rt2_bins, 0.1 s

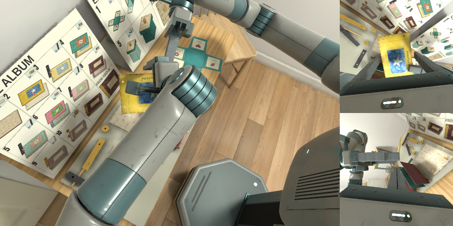R 569 -59 223, -27 84 -47, 31 -39 -87, 1. L 576 7 205, 44 -28 -85, 54 -68 50, 128. Base. Camera 433 277 732, 11 -42 -90, -86 -50 13

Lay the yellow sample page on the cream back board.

0 128 128 128 128 128 128 255 128 128 128 128 128 128 42 128 128 128
